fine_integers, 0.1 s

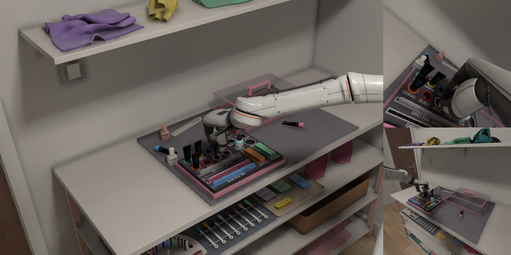R 738 100 87, 12 -17 -98, 86 -47 18, 2, tips 22 48 176, 23 81 178, 9 62 97, -13 56 87, -30 57 78. Base. Camera 153 1184 931, 45 -72 -52, -86 -51 -5
73838,10028,8702,25280,14909,238,172,2155,4819,17618,2266,8066,17799,917,6178,9713,-1327,5648,8680,-2975,5657,7846,0,0,0

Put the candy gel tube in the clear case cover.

73837,10029,8706,25277,14909,242,783,2164,4489,17623,2198,8717,17808,915,6171,9989,-1434,5744,9147,-2973,5560,8033,-11,-2,0
